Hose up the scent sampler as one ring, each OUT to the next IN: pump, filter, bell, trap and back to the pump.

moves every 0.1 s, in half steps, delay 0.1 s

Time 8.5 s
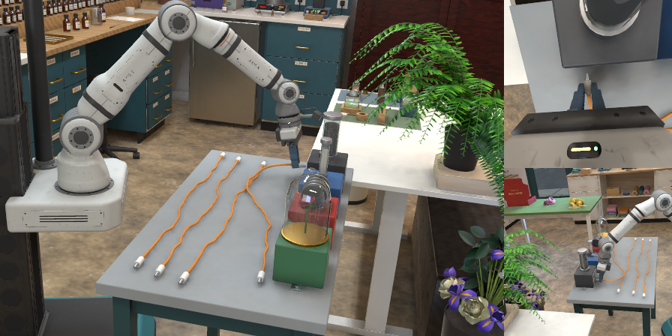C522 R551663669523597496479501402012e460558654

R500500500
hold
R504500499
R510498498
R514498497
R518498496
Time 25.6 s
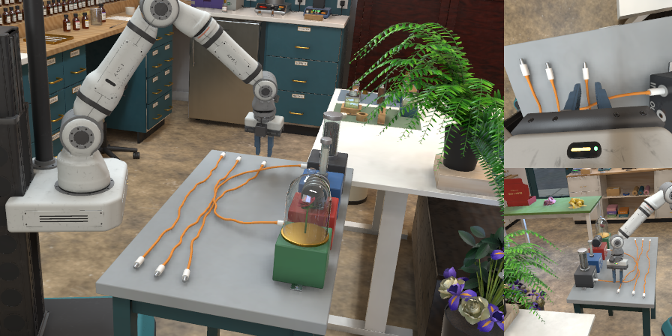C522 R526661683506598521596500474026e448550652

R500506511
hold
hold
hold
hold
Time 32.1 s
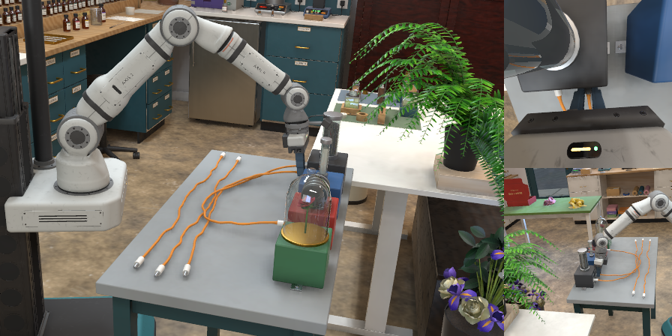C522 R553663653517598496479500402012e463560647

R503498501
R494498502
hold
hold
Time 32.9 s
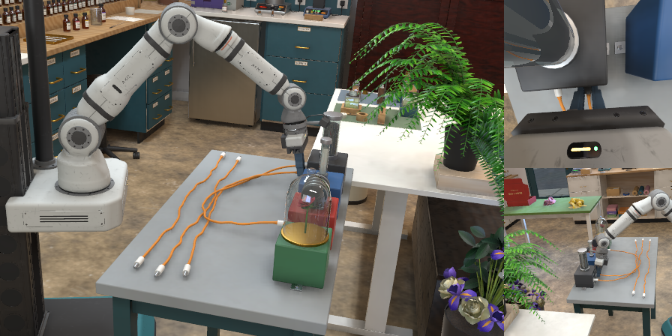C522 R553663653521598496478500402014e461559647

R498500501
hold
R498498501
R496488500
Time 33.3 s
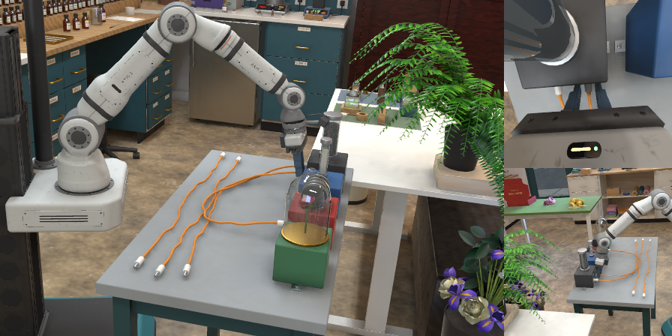C522 R553663653521598496478500402026e461558647

R489476500500502500500
R477460489499506498500
R464452471499510498500
R450466433499522498500
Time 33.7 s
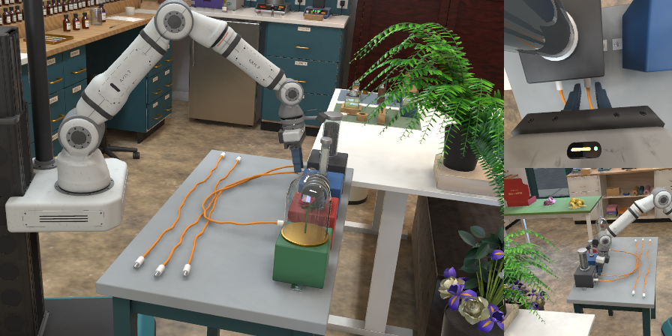C522 R550659653521598495476500403026e458556647

R441486398499532498500
R436500379499538498500
R434500375499540498500
R434500375497540499500
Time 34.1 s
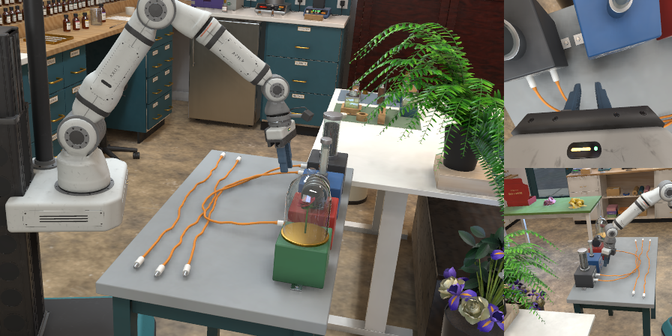C522 R539654635522597491458501409026e448548640

R434500375497540499500
R436498374497540499500
R434498373497540499500
R434500375496540500500
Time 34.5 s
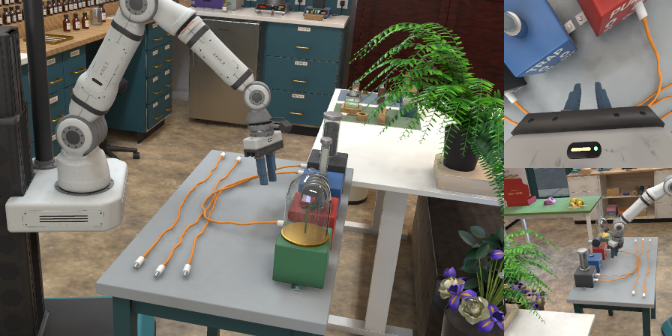C522 R524654606519597484432501427026e438544630

R434500375495540498500
R436500374496540500500
R436500372496540500500
R436500372496540500500
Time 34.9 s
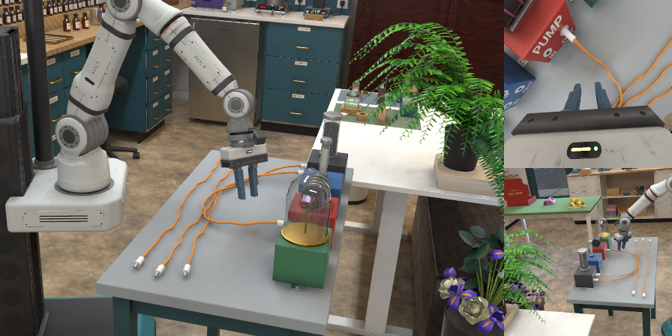C522 R512654584515596478416501446026e434543625

R436500374496540500500
R436500374496540500500
R436502374496540500500
R437506376496540501500
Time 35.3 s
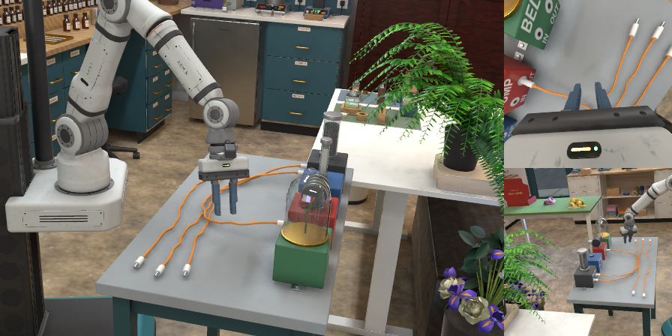C522 R499655559509596472404501471026e431544616

R441512381496538501500
R449524397496532501500
R459532417496524501500
R473528444498516501500
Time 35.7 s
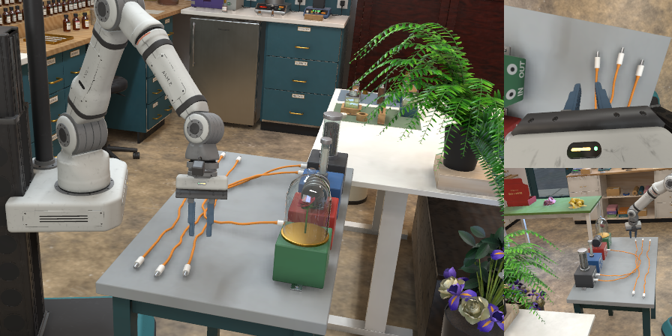C522 R486657535501595469400500497026e432547606

R485520465498510501500
R493510486497506499500
hold
R500500500500500500500
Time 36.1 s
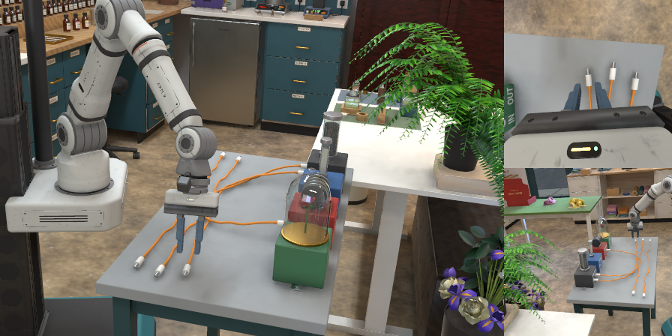C522 R482662527498595468400500506026e433550600

hold
hold
R499508498
R499518496
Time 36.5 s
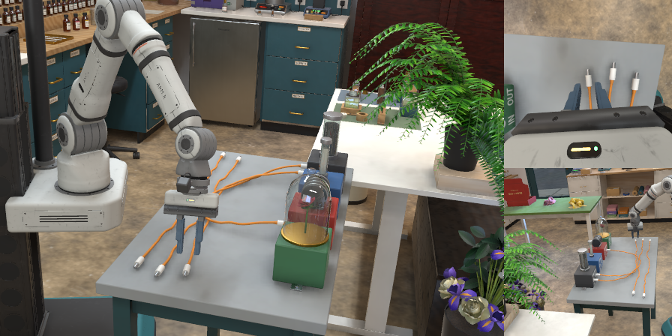C522 R482662527498595468400500506026e433550600

R497536493
R497546491
R499542492
R500528496
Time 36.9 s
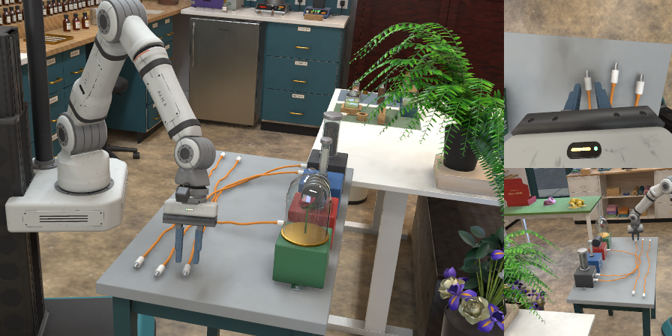C522 R482668526498595468400500506026e435553597

R499512498
hold
hold
R498504501500500500474
hold
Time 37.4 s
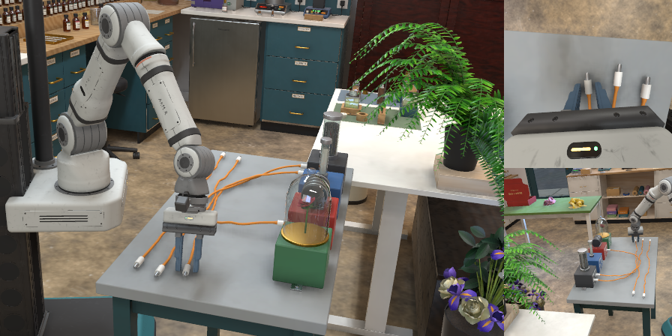C522 R482671525499595468400500506026e437554595

hold
R502504499
hold
hold
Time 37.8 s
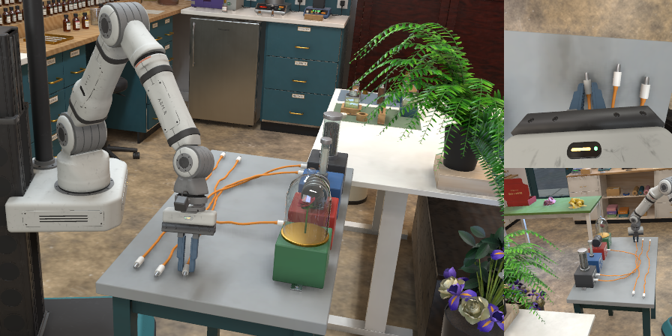C522 R482671525498595468400500506013e436554595

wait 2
R502492499
R504478500500496500500
R512466504500484500500
R521462511500470500500
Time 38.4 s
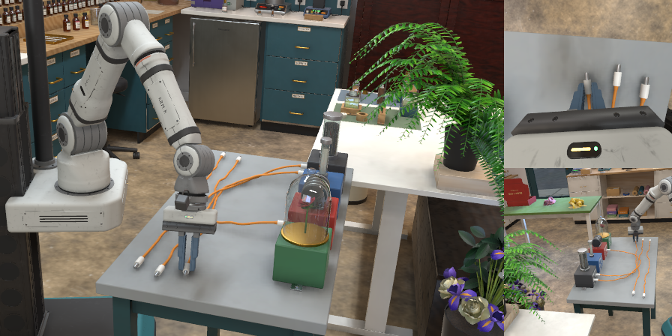C522 R482670525499595468400500505012e436553596

R532470516500454500500
R540480521500440500500
R543488523500434500500
R547490523500434500500
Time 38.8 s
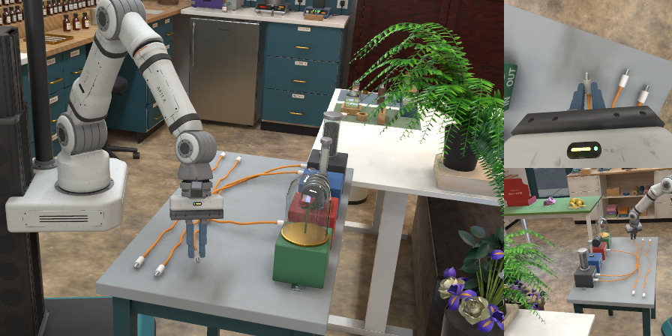C522 R489663529510595470405500469012e434550600

R547488523502434499500
R547488523502432499500
R551490524502432499500
R560494523499432498500
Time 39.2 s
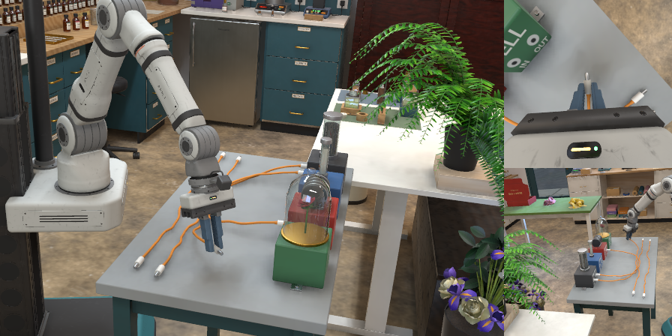C522 R497662533520595476425500434012e434550600

R569500524499432498500
R573504524500436500500
R573506530500448500500
R571510536500464500500
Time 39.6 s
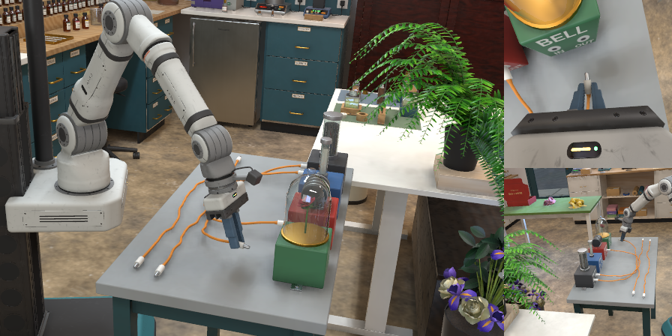C522 R510661537529595488462500407012e439554598

R552510532499480498500
R532508524
R513504512
R504500505
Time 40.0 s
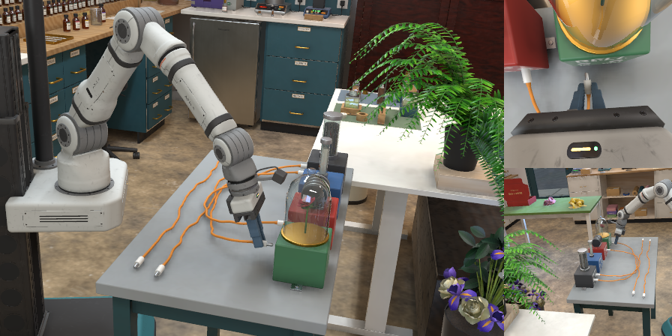C522 R522663544531595493479500402012e444557599

hold
hold
R503498497501500502500
R508498493501500504500
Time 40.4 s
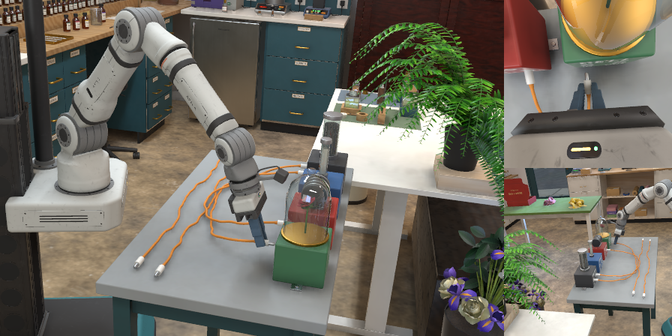C522 R522663544531595493479500402012e445557599

R517500494
R521500494
R522500496
R519500495
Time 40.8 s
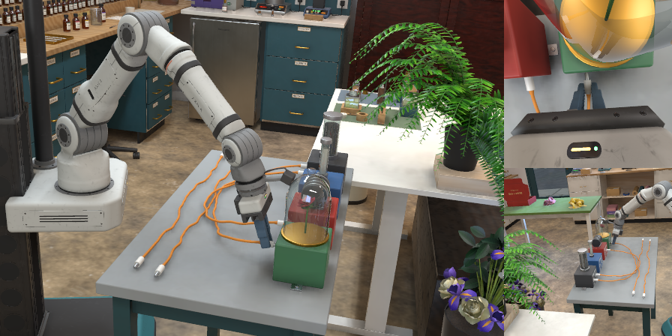C522 R526663543530595494479500402012e447559598

R519500495
R523500494
R523500494499496498500
R525500493499494496500
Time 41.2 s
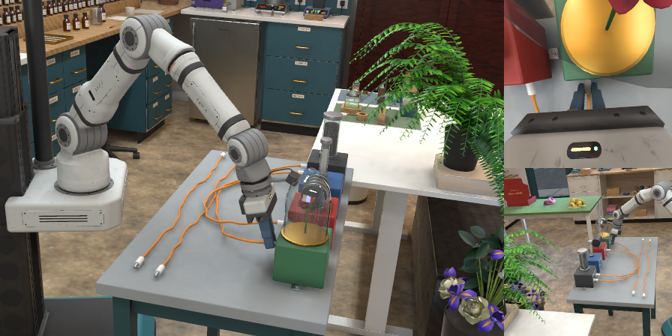C522 R527663543528596495480501402012e449561597

R528500494498502494500
R532500494495510493500
R534500494495504493500
R533500492497494493500
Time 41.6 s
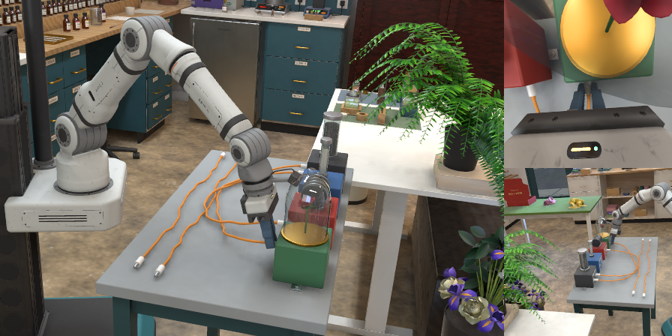C522 R528663543527596494477500403012e450561597

R529500491
R528500494497500493500
R519500495
R510500498498502494500
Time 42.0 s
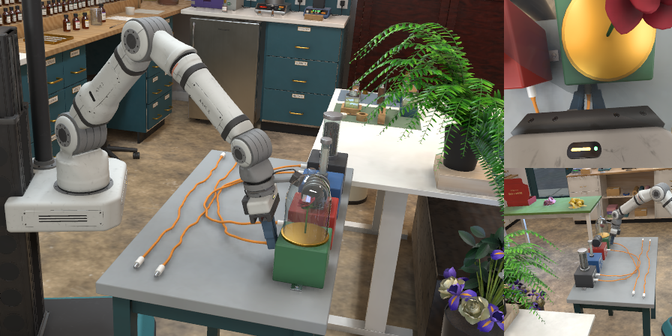C522 R529663542527596495480500402012e450562596

R502500499
R496500500
R494500500
hold
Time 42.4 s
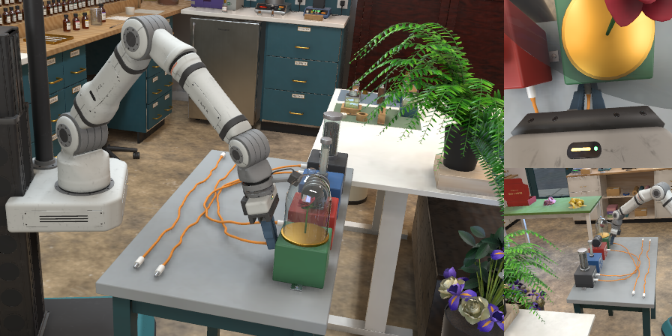C522 R529663542530595494479500402012e449561597

hold
R494498500500500500513
hold
hold
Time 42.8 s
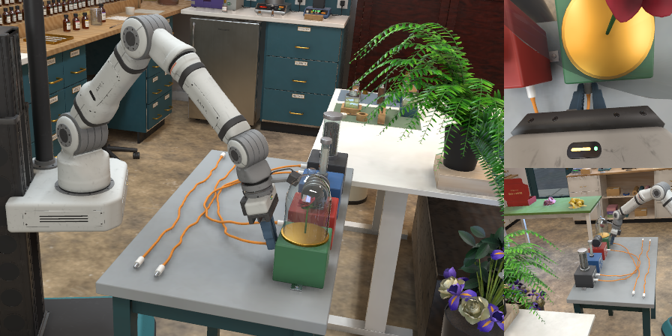C522 R528663542530595494479500402018e449560597

hold
hold
R496490501
R490478502500502500500
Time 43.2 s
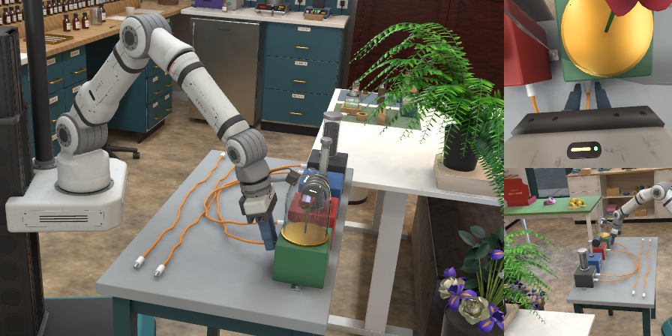C522 R528663542530595494479500402025e448560597

R475460503500506500500
R458452501500514500500
R436464494500532500500
R417486488501550502500
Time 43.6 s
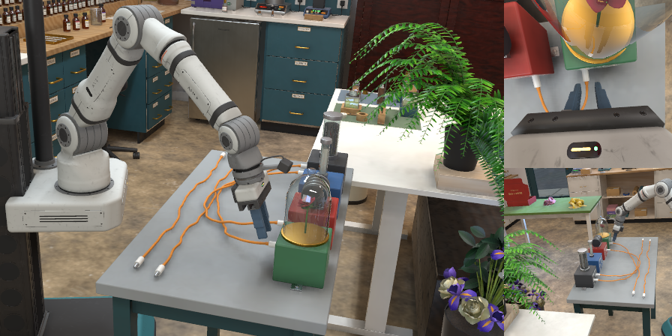C522 R520654542530595490468500405025e441554601

R406500484501560502500
R405500484498564501500
R402500483498564501500
R403500485500564500500
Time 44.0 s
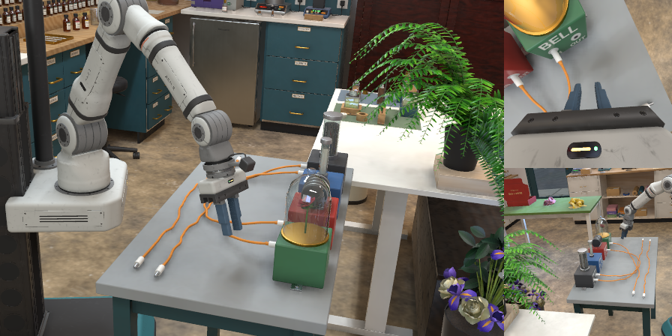C522 R503654540524595480435500424025e434549604

R404502482501564502500
R405500484501564502500
R404500482499562503500
R402500483498562501500
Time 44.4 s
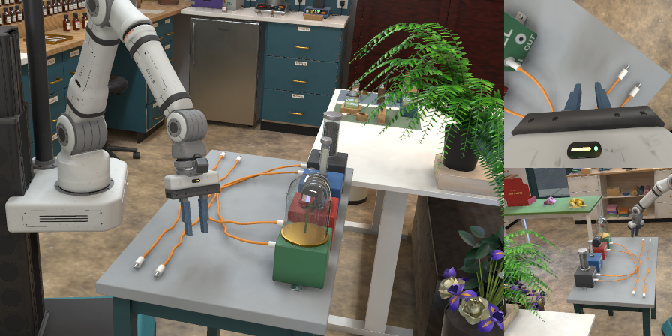C522 R483655536513595472409500459025e426544608

R405508484498562501500
R409518485500562500500
R420526487501554502500
R434530490501544502500
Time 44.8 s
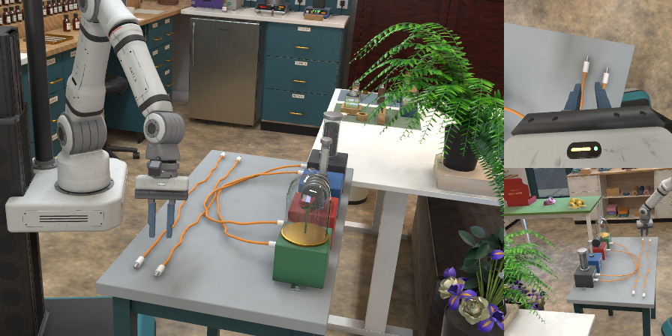C522 R464657533500595469400500501025e421543609

R455526493498530501500
R473518495498518501500
R487508499500508500500
hold
